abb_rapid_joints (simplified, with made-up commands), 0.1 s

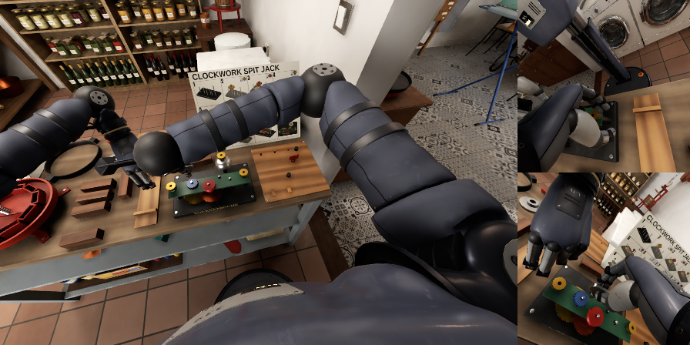R joints 91 4 -95 107 50 -95 104, 469 92 991, 7 -1 -100, 100 -3 7, 0, tips 16 40 124, 26 54 125, 10 56 125, -10 43 56, -22 42 51. L joints 79 38 -82 75 115 -108 -117, 494 220 953, 0 -1 -100, 93 37 -1, 34, tips 15 -22 124, 23 -71 126, 6 -71 125, -10 -40 66, -22 -40 59. Torso joints 700. Base. Camera 119 -19 1401, 55 -16 -82, -28 -96 0
T_ROB_R: MoveAbsJ [91.5,3.6,-95.2,106.6,50.4,-95.5,104.4], v10, fine, tool0;
T_ROB_R: g_MoveTo 0.0;
T_ROB_R: Set_thumb [16.3,40.3,123.9];
T_ROB_R: Set_index [25.9,54.4,124.6];
T_ROB_R: Set_middle [9.5,55.8,124.8];
T_ROB_R: Set_ring [-10.0,43.3,55.8];
T_ROB_R: Set_little [-21.7,41.5,51.2];
T_ROB_L: MoveAbsJ [79.5,38.2,-81.9,75.4,114.5,-107.9,-116.8], v10, fine, tool0;
T_ROB_L: g_MoveTo 34.0;
T_ROB_L: Set_thumb [15.3,-22.1,124.1];
T_ROB_L: Set_index [23.2,-71.0,125.6];
T_ROB_L: Set_middle [6.4,-71.2,125.0];
T_ROB_L: Set_ring [-10.0,-40.2,66.0];
T_ROB_L: Set_little [-21.6,-39.6,59.0];
Set_torso [700.0];
Set_base [0.0,0.0,0.0];

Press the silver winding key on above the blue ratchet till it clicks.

T_ROB_R: MoveAbsJ [90.1,1.7,-98.0,104.7,48.9,-94.4,106.9], v150, fine, tool0;
T_ROB_R: Set_thumb [20.9,71.3,107.9];
T_ROB_R: Set_index [20.8,40.1,118.0];
T_ROB_R: Set_middle [4.6,40.1,116.0];
T_ROB_R: Set_ring [-10.3,42.7,55.9];
T_ROB_R: Set_little [-21.2,41.1,51.6];
T_ROB_L: MoveAbsJ [79.5,38.2,-81.9,75.5,114.6,-107.9,-116.7], v10, fine, tool0;
T_ROB_L: g_MoveTo 34.1;
T_ROB_L: Set_thumb [15.2,-22.1,124.1];
T_ROB_L: Set_index [23.1,-71.6,125.7];
T_ROB_L: Set_middle [6.4,-71.1,125.1];
T_ROB_L: Set_ring [-10.0,-40.2,65.6];
T_ROB_L: Set_little [-21.0,-39.6,58.5];
